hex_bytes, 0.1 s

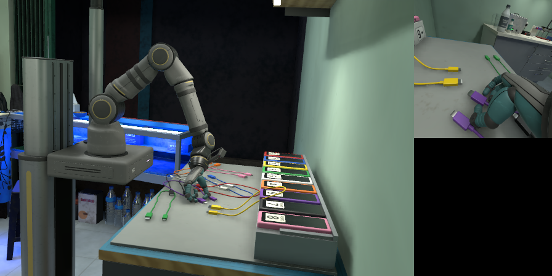R 4 394 1121, 38 87 -33, -72 5 -69, 14, tips 14 21 91, 15 57 90, 5 37 62. Base. Camera 1250, 1 17 99, 100 -6 0

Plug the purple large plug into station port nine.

800800800800800800D75800811800800800800800800800800800800
